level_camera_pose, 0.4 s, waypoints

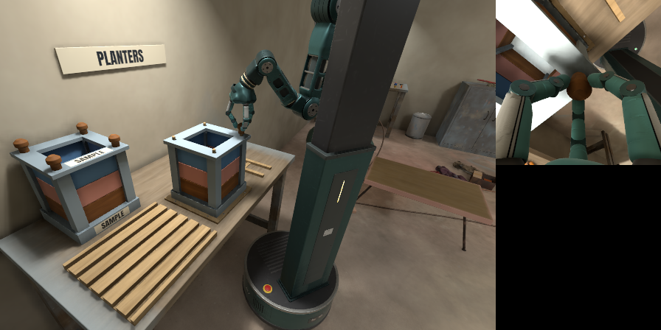R -7 326 868, -1 100 1, 97 1 -23, 27, tips 0 -20 152, 20 11 152, -19 11 152. Base. Camera 1398, 3 50 87, 100 -6 0
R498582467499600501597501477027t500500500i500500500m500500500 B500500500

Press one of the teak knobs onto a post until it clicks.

R498584467500600500597500477012t500521489i473483483m526486484
